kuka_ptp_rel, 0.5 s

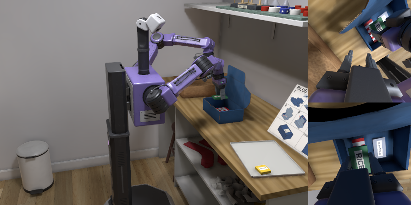R joints 124 -6 55 67 -28 -81 80, 557 71 114, 19 0 -98, 3 -100 0, 54. L joints 143 38 46 91 -19 -90 18, 537 197 210, 9 -17 -98, -69 -73 6, 42. Torso joints 646. Base. Camera -260 -1583 778, 21 91 -37, 97 -23 -1

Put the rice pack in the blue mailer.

R: PTP_REL {A1 -6.18, A2 -1.37, A3 -3.26, A4 1.49, A5 -7.19, A6 8.44, A7 0.12}
R: GRIP(51.6)
L: PTP_REL {A1 0.10, A2 0.10, A3 -0.02, A4 0.17, A5 -0.06, A6 0.05, A7 0.04}
